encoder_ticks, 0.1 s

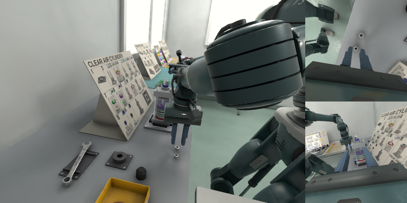R joints 29 68 -51 85 -12 71 -112, 424 -256 967, 12 99 -1, 99 -12 0, 40. L joints 74 34 -103 111 68 -75 -1, 369 108 820, 1 1 -100, 99 14 1, 21. Torso joints 417. Base. Camera 376 608 1143, 16 -92 -37, -98 -20 7
2376,2818,1463,3019,1914,2852,774,40,2890,2438,873,3315,2824,1193,2042,21,417,0,0,2048

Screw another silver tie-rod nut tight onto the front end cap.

2376,2818,1463,3019,1914,2852,774,40,2881,2433,870,3304,2816,1200,2039,21,417,0,0,2048
